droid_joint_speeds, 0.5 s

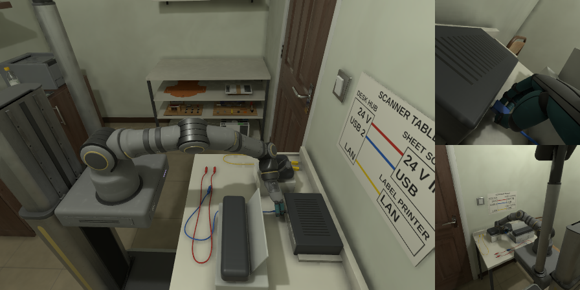R joints 1 75 33 60 98 -79 -36, 599 23 813, 17 -12 -98, 1 -99 12, 12, tips 11 27 104, 19 51 105, 4 51 104. Torso joints 579. Base. Camera 418 -511 1494, -5 81 -59, 100 4 -2

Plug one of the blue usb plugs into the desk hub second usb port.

[-0.03, 0.06, 0.00, -0.14, 0.01, -0.02, -0.07, 1.00, 0.003, 0.008, -0.006, 0.000, -0.003, 0.000, 0.000, -0.003, -0.001, 0.000, 0.000, 0.000, 0.000]
